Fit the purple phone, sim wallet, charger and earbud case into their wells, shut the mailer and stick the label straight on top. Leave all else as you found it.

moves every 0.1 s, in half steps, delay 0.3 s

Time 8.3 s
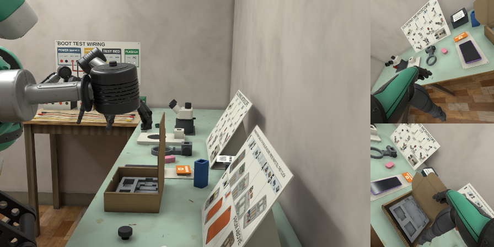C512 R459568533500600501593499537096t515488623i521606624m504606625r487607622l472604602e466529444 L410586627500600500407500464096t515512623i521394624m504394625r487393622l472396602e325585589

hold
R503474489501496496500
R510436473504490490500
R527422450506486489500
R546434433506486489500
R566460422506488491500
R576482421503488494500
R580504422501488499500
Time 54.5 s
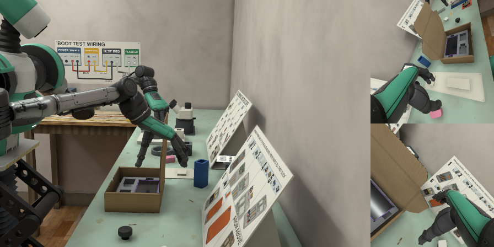C512 R487584494500600501597500526096t515488623i521606624m504606625r487607622l472604602e408540422 L473589609495600507441491580052t515486624i524419625m506420626r490460566l479461560e393576650

L541562561494510493500
L525540537496506494500
L510516513
hold
hold
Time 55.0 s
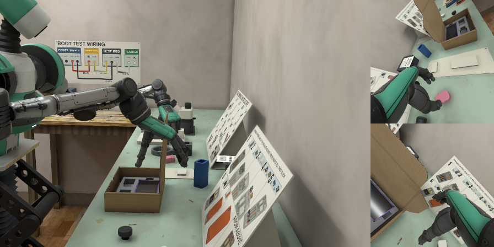C512 R487584494500600501597500526096t515488623i521606624m504606625r487607622l472604602e408540422 L485604627499600501451499587052t515486624i524419625m506420626r490460566l479461560e396577648

hold
hold
hold
L501524498
L499550497499502502500
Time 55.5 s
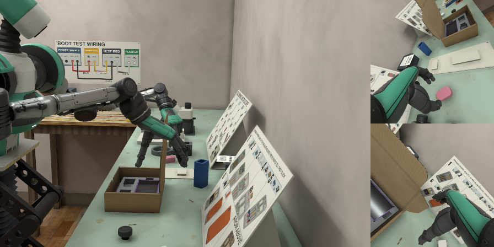C512 R487584494500600501597500526096t515488623i521606624m504606625r487607622l472604602e408540422 L486606629500600500452500588052t515486624i524419625m506420626r490460566l479461560e397577648

L499560497
L501552498
L500544500
L498538499
L498524499
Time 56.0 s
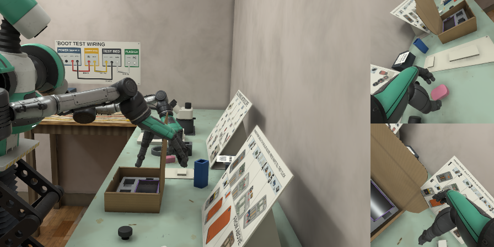C512 R487584494500600501597500526096t515488623i521606624m504606625r487607622l472604602e408540422 L486616629499600500452500588052t515486624i524419625m506420626r490460566l479461560e396579646

hold
L500500500
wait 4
Lt500495500i500505500m500505500
hold
Lt500495500i500505500m500505500
Lt500496500i500505500m500506500
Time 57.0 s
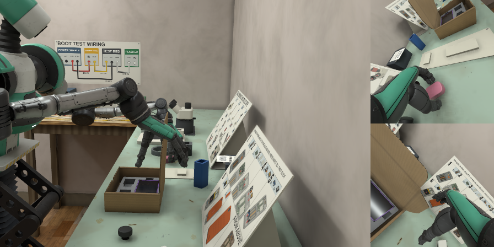C512 R487584494500600501597500526096t515488623i521606624m504606625r487607622l472604602e408540422 L486623629500600500452500588052t515486624i524419625m506420626r490460566l479461560e396581645

Lt500496500i500505500m500505500
Lt500496500i500505500m500506500
Lt500496500i500505500m500506500
Lt500496500i500505500m500506500
Lt499500500i500506500m500501500
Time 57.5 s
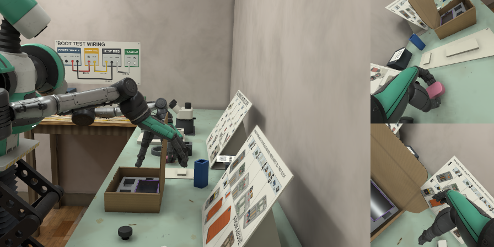C512 R487584494500600501597500526096t515488623i521606624m504606625r487607622l472604602e408540422 L486623629500600500452500588037t515480624i524427626m506428626r490460566l479461560e396581645

Lt500495499i500502499m500503499r500500499
Lt501484496i499506498m500507497r500500497l500500498
Lt503474493i498509497m500511495
Lt503473492i498512497m499513495r500500497l501500497
Li499513497r500500497l501499497
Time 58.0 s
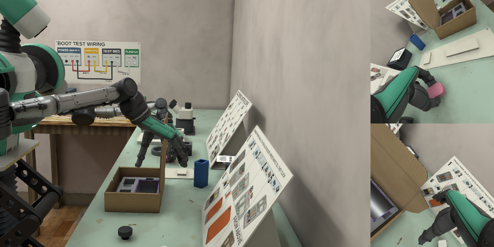C512 R487584494500600501597500526096t515488623i521606624m504606625r487607622l472604602e408540422 L486623628500600500452500588031t515479625i524433626m506432626r490460566l479461560e396581645

Lm499513495r500500497
Li499513496r500500497l500500498
Lt502474492r500500497l500500498
L500488500
L500466500r500499497l500499498
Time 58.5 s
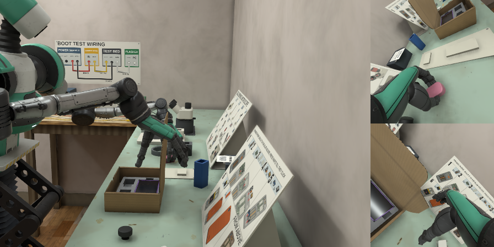C512 R487584494500600501597500526096t515488623i521606624m504606625r487607622l472604602e408540422 L486623629500600500452500588028t515476624i524433626m506433625r490460562l479460556e396581645

L500462500
L500478500
Lr499499499l500499498
hold
hold
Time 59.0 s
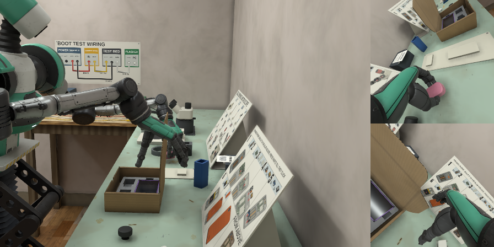C512 R487584494500600501597500526096t515488623i521606624m504606625r487607622l472604602e408540422 L486618629500600500452500588028t515476624i524433625m506433625r490459558l479460553e396580646

R500492500 L500492500r500499499
R497476501e497498503 L500476500501500498500e498484495
R497458501501500498500e493490506 L500458500e499464493
R498448499e492480508 L500446500e499450493
R498450499e496478509 L496450498e501452494
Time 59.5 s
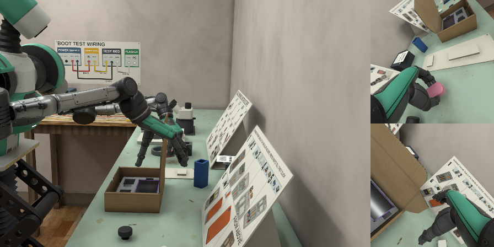C512 R487583494500600501597500526096t515488623i521606624m504606625r487607622l472604602e408539422 L486616629499600500452500588028t515476624i524433625m506433625r490458556l478459551e396580646

R500456500e498476510 L498456499e501454494
R502470501e496476509 L500470500e499458491
R502488501499500502500e497488507 Le501472492
hold
hold
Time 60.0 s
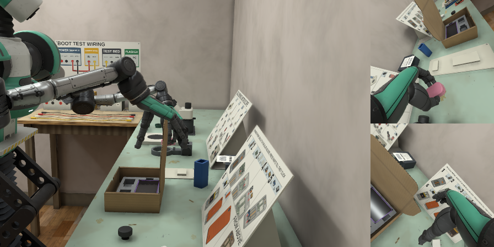C512 R487570494501600501597499526096t515488623i521606624m504606625r487607622l472604602e407535423 L486603628500600500452500588028t515476624i524433625m506433625r490458556l478459551e396569644

hold
L502496501500500500500
L498494499
L479476482497492497500
L458454460494482493500
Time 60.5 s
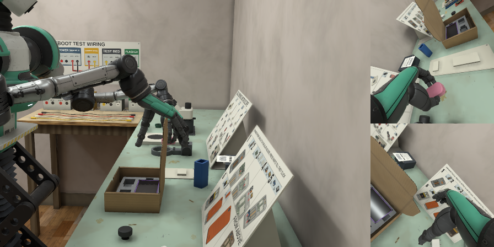C512 R487570494500600501597500526096t515488623i521606624m504606625r487607622l472604602e407533424 L486603629500600500452500588028t515476624i524433625m506433625r490458556l478459551e396566643

L444448437494476493500
L442458423494474493500
L447472412494476493500
R500500500 L453480406496476494500
L458484401498476495500e462528477
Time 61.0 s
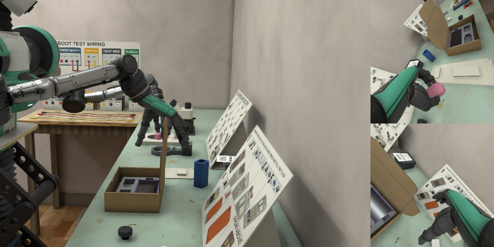C512 R487569494500600501597500526096t515488623i521606624m504606625r487607622l472604602e407533424 L478595619505600498441505581028t515476624i524433625m506433625r490458556l478459551e386568646

L461486398499474497500
L466490396501474498500
L471496396503474499500
L475498396504474502500
L478500395505474504500e537538435
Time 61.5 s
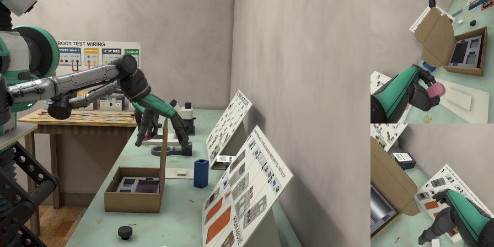C512 R487569494500600501597500525096t515488623i521606624m504606625r487607622l472604602e407533424 L466590594510599498425509565028t515476624i524433625m506433625r490458556l478459551e373574643

L481502392507472505500
L484506391508472508500
L488508392509472510500
L489512393510472513500
L492516392509472515500e562506396
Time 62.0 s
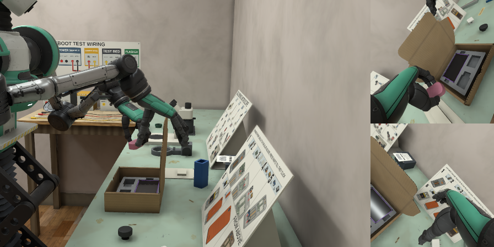C512 R487569494500600501597500525096t515488623i521606624m504606625r487607622l472604602e407533424 L460591566507600504411504545028t515476624i524433625m506433625r490458556l478459551e379583629

L494520393509470515500e573488412
L498528399508470517500e573476422
L501536407507470518500e552478416
L504558430505476518500
L503578458503482512500
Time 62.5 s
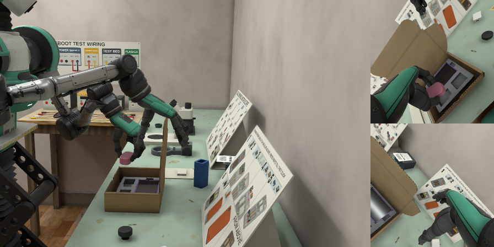C512 R487569494500600501597500525096t515488623i521606624m504606625r487607622l472604602e407533424 L457596539492599513402490520028t515476624i524433625m506433625r490458556l478459551e396586603

L501562483
L501526498
L501504503498500499500
hold
hold
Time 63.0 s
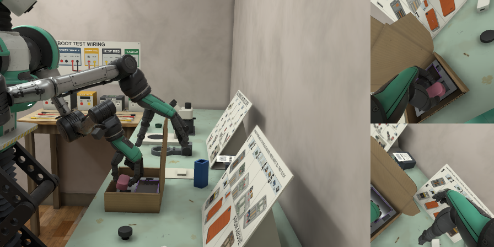C512 R487570494500600501597500525096t515488623i521606624m504606625r487607622l472604602e407533424 L457610526479597514402478503028t515476624i524433625m506433625r490458556l478459551e401584589

hold
hold
L502510501501498498500
L503520499
L503524499
L503520499
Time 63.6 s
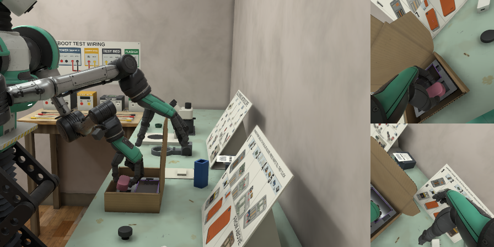C512 R487569494500600501597500525096t515488623i521606624m504606625r487607622l472604602e407533424 L457610526479597514402479503028t515476624i524433625m506433625r490458556l478459551e401584589

L503512499
L503502497
L505498493
L504498495499500497500
L500500500492498488500
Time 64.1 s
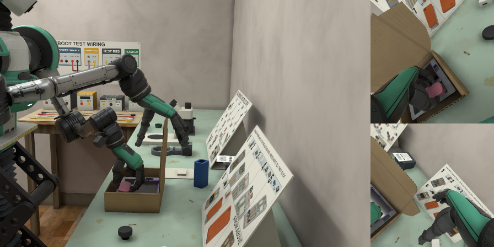C512 R487569494500600501597500525096t515488623i521606624m504606625r487607622l472604602e407533424 L458615526479597514402479502028t515476624i524433625m506433625r490458556l478459551e400585589

L494502504485498478500
L489504506481498472500
L489504506481498472500
L491504505488500482500
L497506503
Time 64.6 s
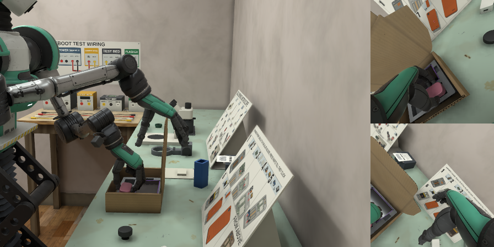C512 R487569494500600501597500526096t515488623i521606624m504606625r487607622l472604602e407533424 L459616525487599509401487502028t515476624i524433625m506433625r490458556l478459551e397586592

hold
hold
hold
hold
hold
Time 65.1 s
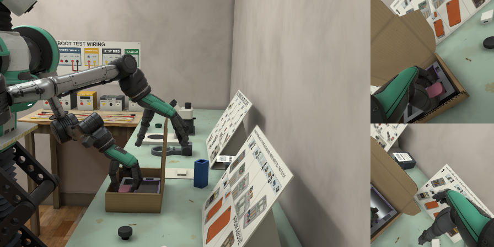C512 R487569494500600501597500525096t515488623i521606624m504606625r487607622l472604602e407533424 L458617526501600500400501502028t515476624i524433625m506433625r490458556l478459551e391588599

L500500500t502480494i498510497m500509497
Lt501493499i499503499m500503499
Lt500501500i500499500m500499500
Lt500501500i501499500m500499500
Lt500501500i501498500m500498500
Lt500502500i500498500m500498500
Lt500504500i500495500m500494500r500501501l500501501
